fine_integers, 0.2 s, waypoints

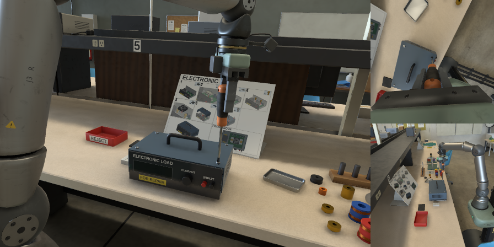R 386 -287 258, 0 0 -100, -89 -46 -1, 32. Base. Camera -194 -362 388, 91 28 -30, 31 -95 6
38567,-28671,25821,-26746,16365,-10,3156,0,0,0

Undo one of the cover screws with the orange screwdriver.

38773,-28644,25721,-30076,9120,-102,2174,-11,-2,0
